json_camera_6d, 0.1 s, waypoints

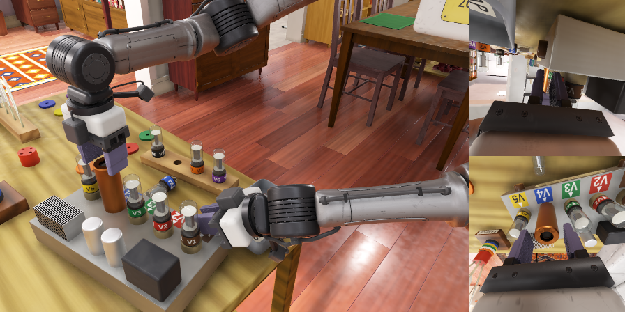R -230 5 606, -2 82 57, 85 31 -43, 55. L -48 113 608, -78 18 60, -45 50 -74, 14. Base. Camera 519, 2 -82 -57
{"right": {"position": [-0.230, 0.005, 0.606], "rotation": [0.529, -0.475, 0.704, 0.849, 0.313, -0.427], "gripper": 0.055}, "left": {"position": [-0.048, 0.113, 0.608], "rotation": [0.435, 0.846, 0.309, -0.451, 0.501, -0.739], "gripper": 0.014}, "base": [0.000, 0.000, 0.000]}

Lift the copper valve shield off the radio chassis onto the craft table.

{"right": {"position": [-0.230, 0.025, 0.620], "rotation": [0.532, -0.473, 0.702, 0.847, 0.310, -0.432], "gripper": 0.055}, "left": {"position": [-0.046, 0.124, 0.617], "rotation": [0.435, 0.846, 0.309, -0.449, 0.501, -0.739], "gripper": 0.014}, "base": [0.000, 0.000, 0.000]}
